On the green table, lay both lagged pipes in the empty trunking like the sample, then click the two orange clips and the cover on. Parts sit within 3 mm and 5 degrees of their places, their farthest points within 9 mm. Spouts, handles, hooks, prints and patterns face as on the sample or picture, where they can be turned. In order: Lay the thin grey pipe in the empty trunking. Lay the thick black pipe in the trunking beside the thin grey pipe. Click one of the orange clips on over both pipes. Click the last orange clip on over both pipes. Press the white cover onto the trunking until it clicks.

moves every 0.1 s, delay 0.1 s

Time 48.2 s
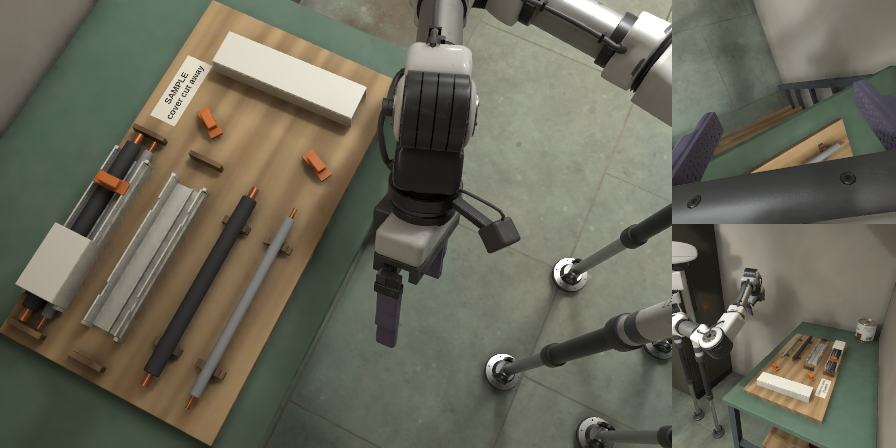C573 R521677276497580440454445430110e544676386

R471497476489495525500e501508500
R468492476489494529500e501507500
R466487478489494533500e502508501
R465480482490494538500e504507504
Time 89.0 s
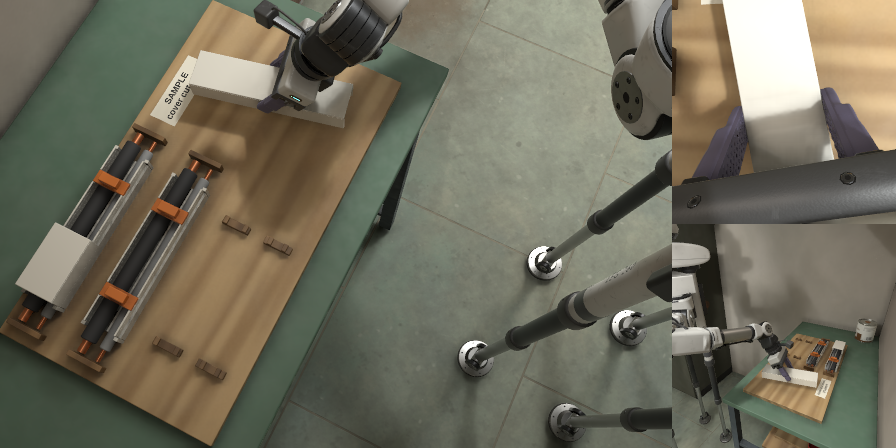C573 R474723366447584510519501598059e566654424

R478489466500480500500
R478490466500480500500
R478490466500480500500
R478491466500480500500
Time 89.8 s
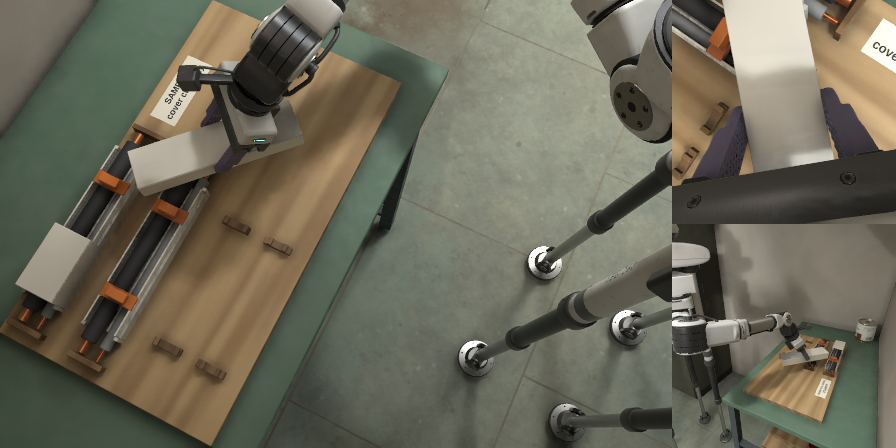C573 R456715337451585480462500593059e548655414

R480496466500480499500
R480497467500480499500
R480498467500480500500
R479499466500480500500
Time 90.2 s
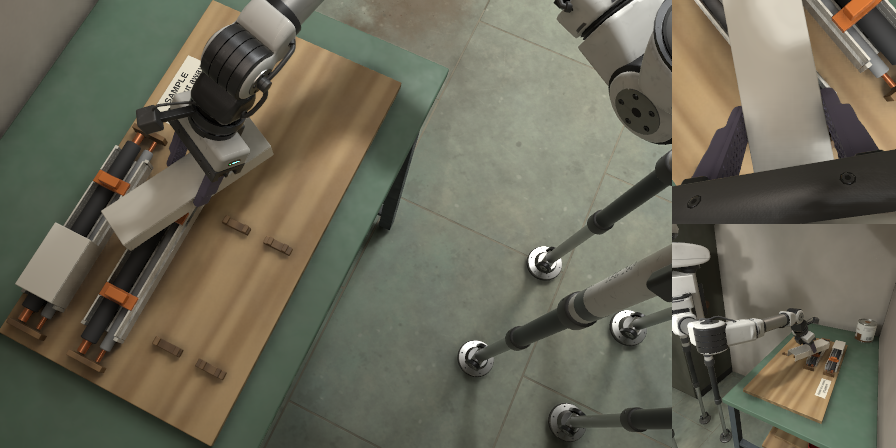C573 R448714323460585467438501578059e537659406

R479499466500480500500
R479499466500480500500
R481500468500480500500
R486506475500485500500
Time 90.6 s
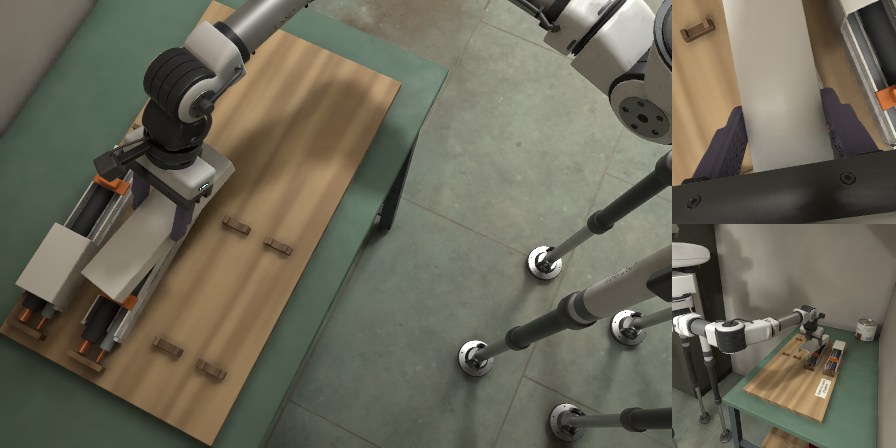C573 R439713309471586457418501557059e525665393

R491511484500491500500
R496509494500496501500
hold
R500500501
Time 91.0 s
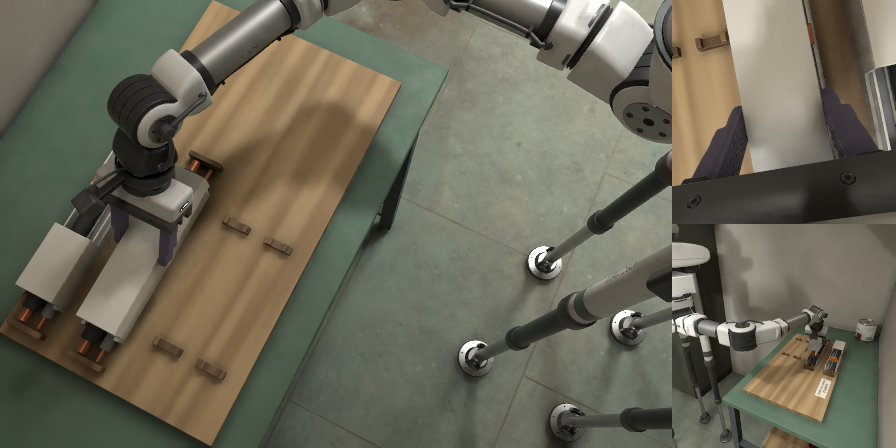C573 R435716302478586453410501544059e520670385

R500500500
R499500500
R496501502
R493504505500499500500
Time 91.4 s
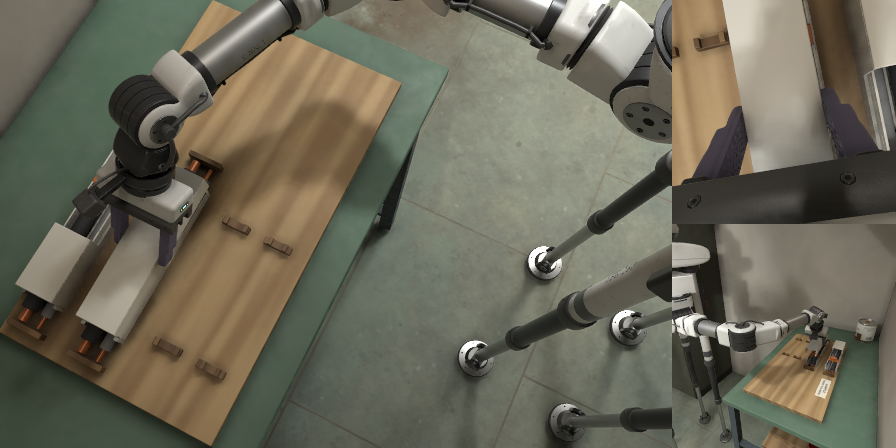C573 R435717302477585453410500544059e520670385

R493508504
R496510502
R499510500
R500509500
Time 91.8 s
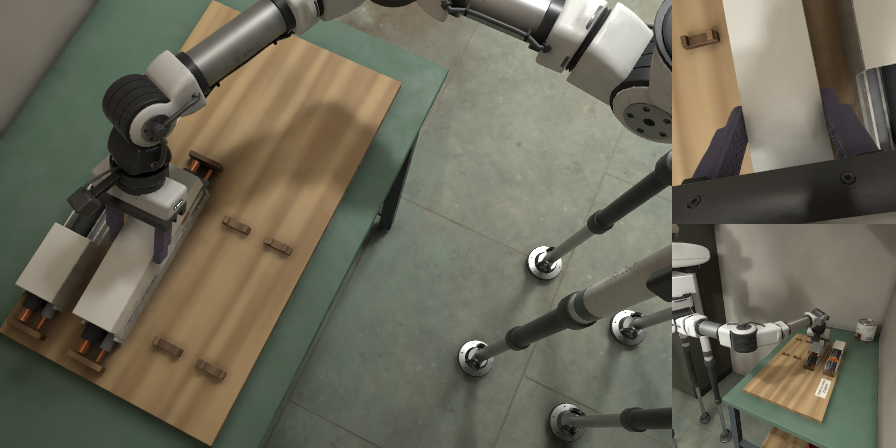C573 R433720303478585453410500543059e519672384

R500508500
R500507499
R499504497
R498502495
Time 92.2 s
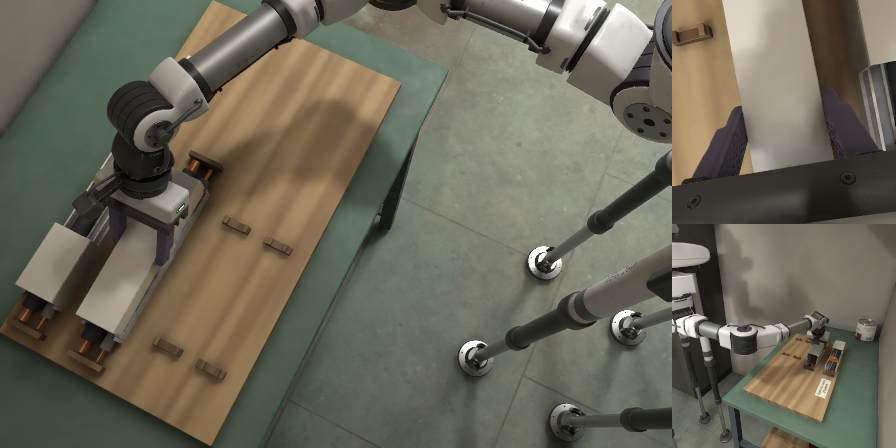C573 R432723303478585453410500543059e519673384

R498501496499500500500
R499502498498500501500
R499504499497500502500
R500505500497500502510
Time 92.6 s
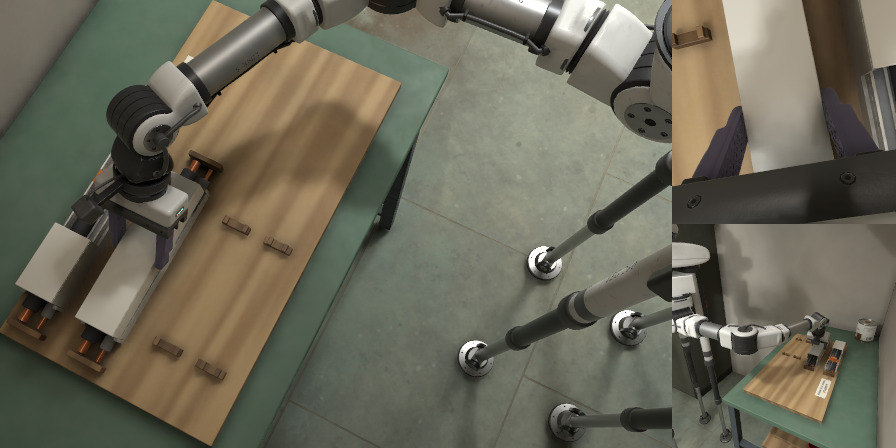C573 R432724302477585452410500544059e519674383

R500504499498500501509
R500502499
hold
hold
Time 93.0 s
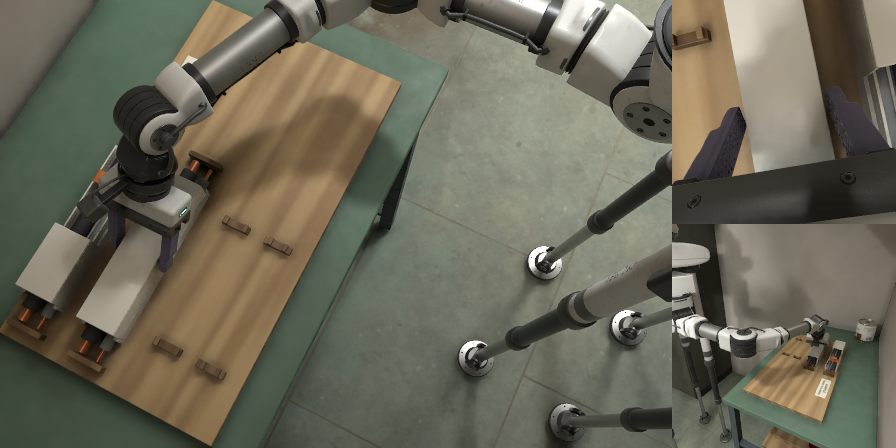C573 R432725302476583450410500544069e519676385

hold
hold
hold
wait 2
R499493500
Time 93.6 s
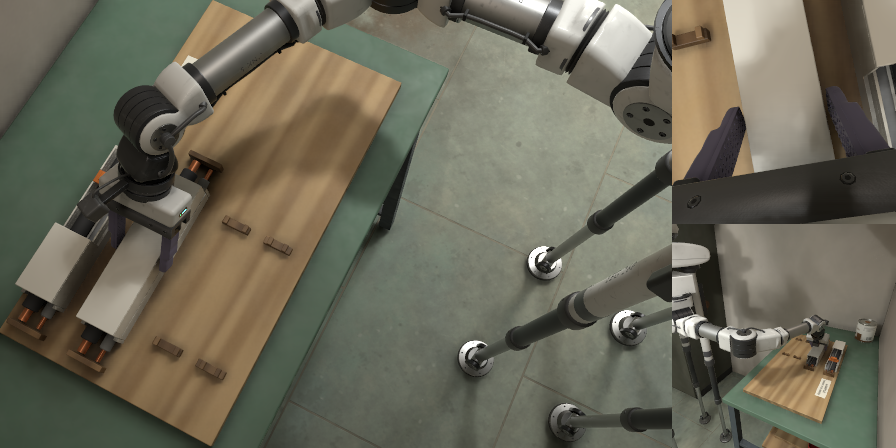C573 R432726302476583450410500544068e520676385

R499485499
R499482499
R499485499
R499491500
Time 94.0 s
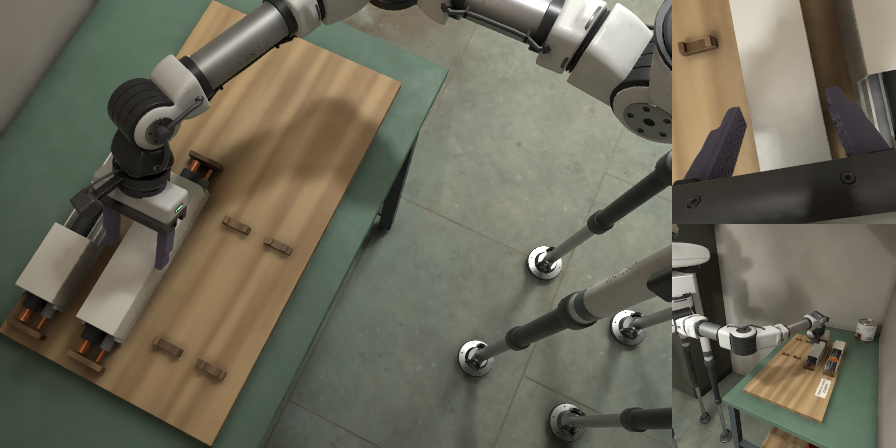C573 R432720302476583450410500544068e519674384

hold
hold
R500500500500500500460
R500500500500500500460
R500500500500500500460
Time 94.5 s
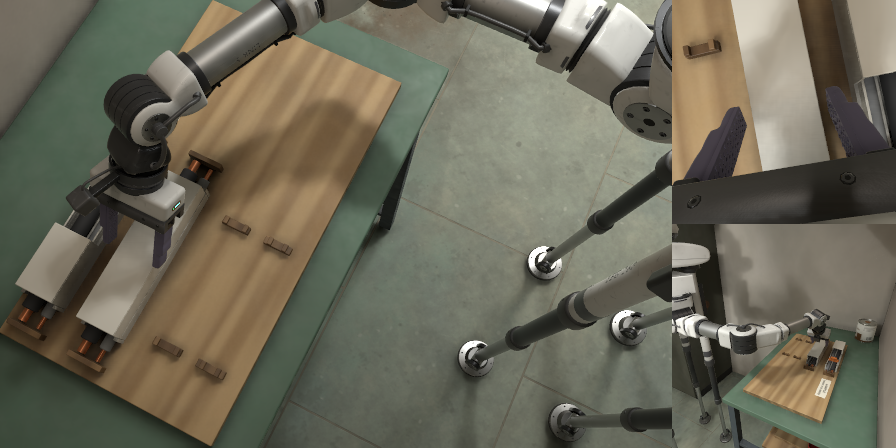C573 R432719302476583450410500544068e519673384

R500500500500500500460
hold
hold
hold
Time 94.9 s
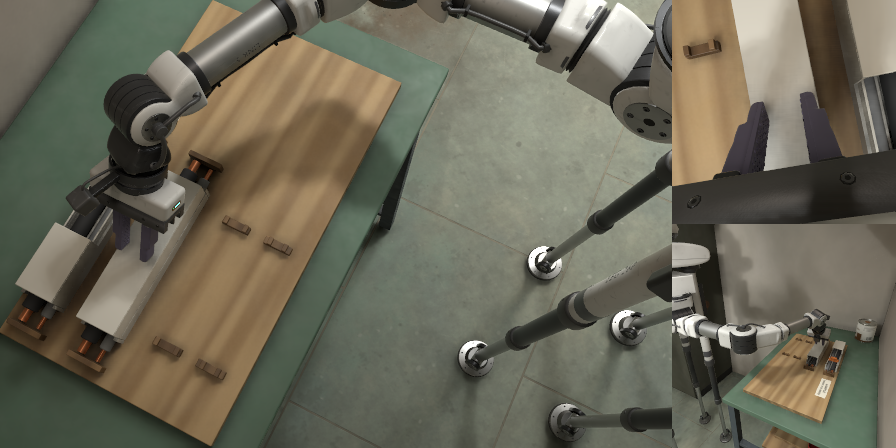C573 R432719302476583450410500544027e519673384

hold
R500501500
R500504500
R500508500
R500512500
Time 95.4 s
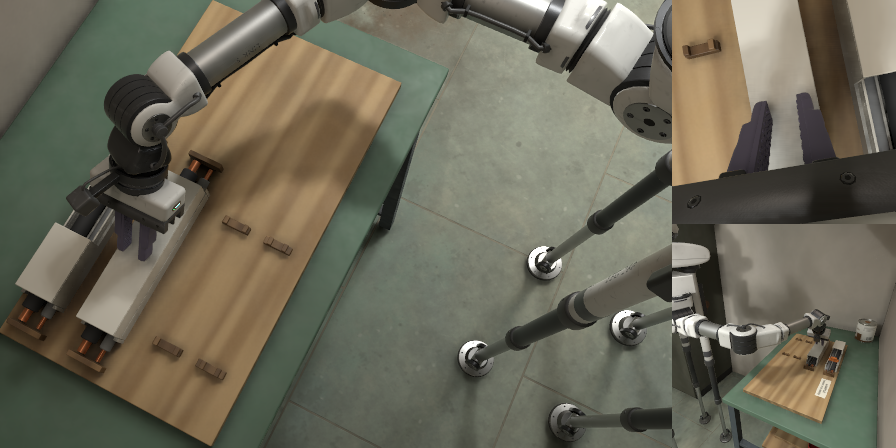C573 R432719302476583450410500544022e519673384

R500515500
R500521500
R500526500
R500530500
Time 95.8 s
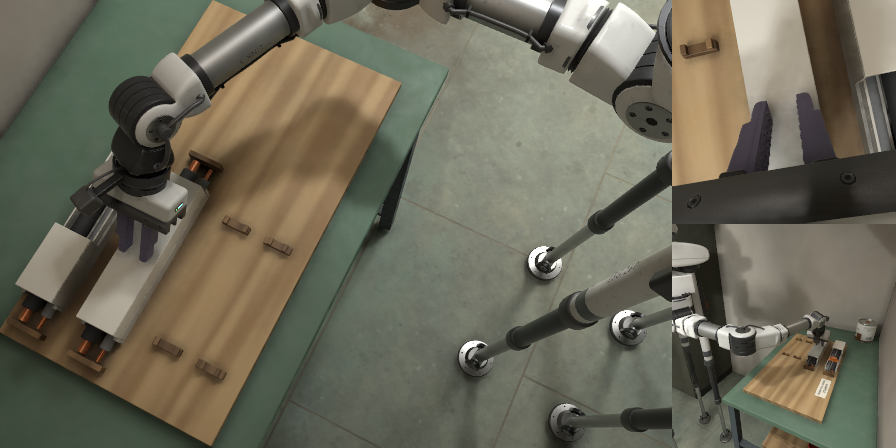C573 R432720302475582449410499544022e520674385

R500531500
R500532500
R497504500500500499500
hold
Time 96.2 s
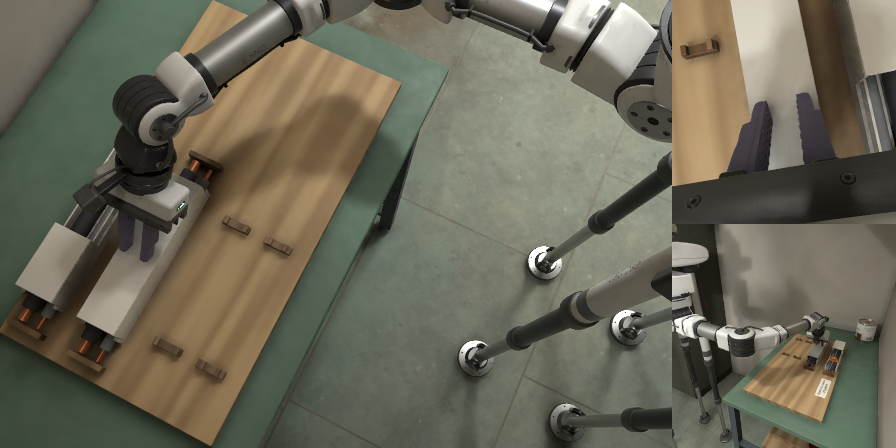C573 R432720302474581448410499544022e520675385

hold
hold
hold
R503494501501500500540
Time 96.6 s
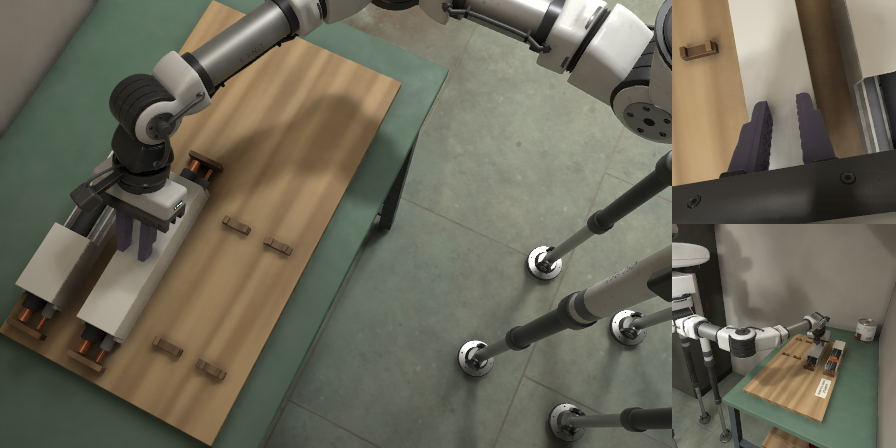C573 R431720302474581447410500544022e520675385

R507483504501500500540
R513471511500500500540
R519467519500500500540
R521467523500500500540
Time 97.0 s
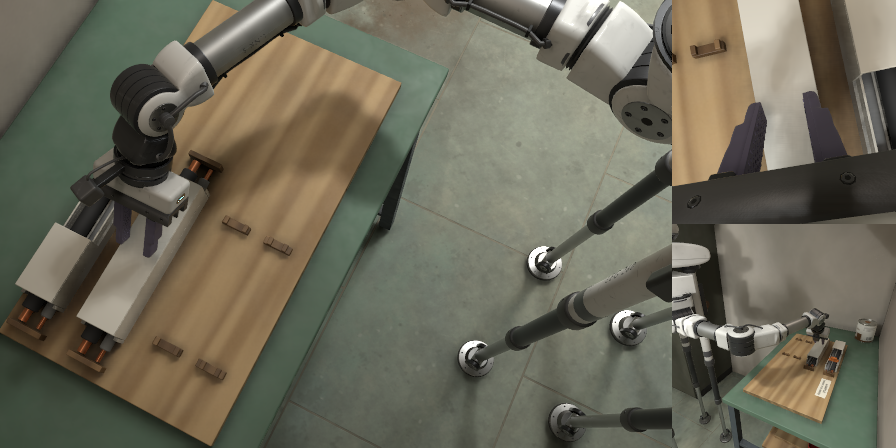C573 R434714304474582448410499544039e522671388

R520468522
R517474518
R513481514
R507490507
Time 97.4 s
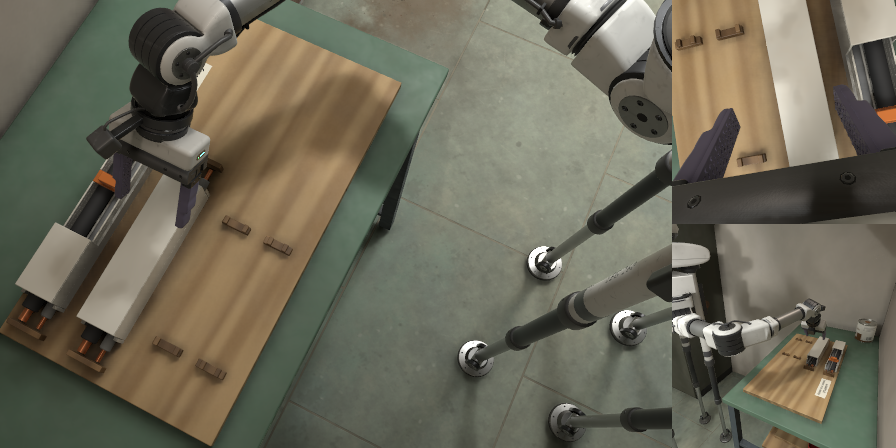C573 R442701313474582448410499544079e529665398

hold
hold
R500501500
hold
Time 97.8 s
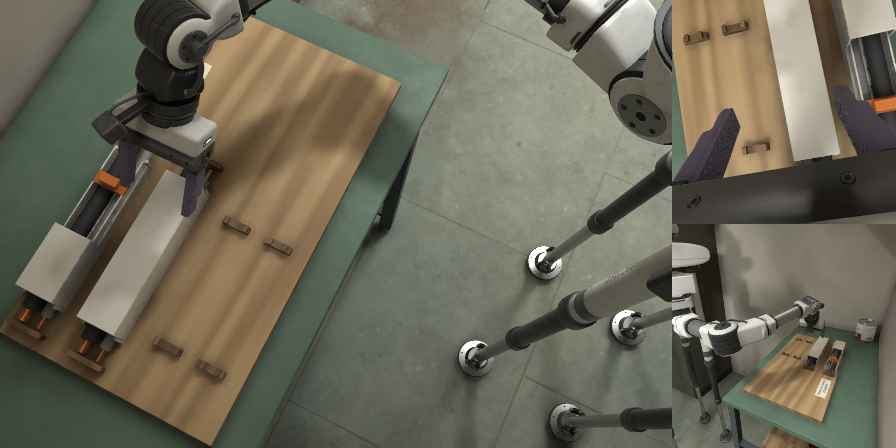C573 R444699315474582448410499543079e530664399

hold
hold
hold
hold
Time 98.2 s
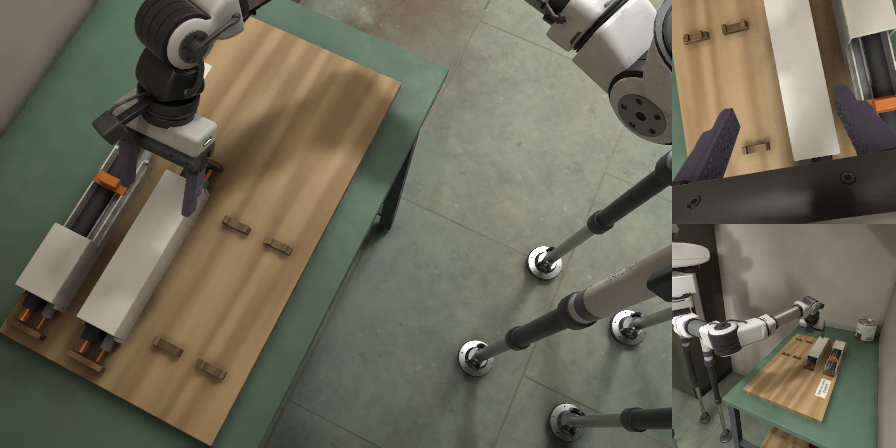C573 R444699315474582448410499543079e530664399

hold
hold
hold
hold
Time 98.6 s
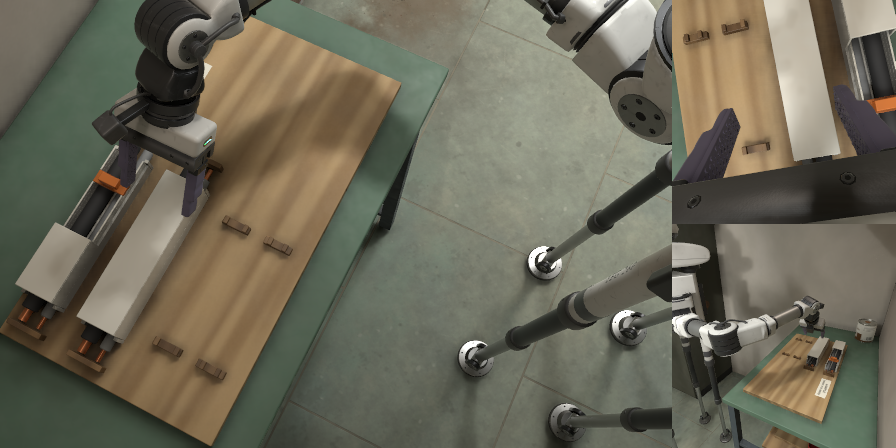C573 R444699315474582448410499543079e530664399

done
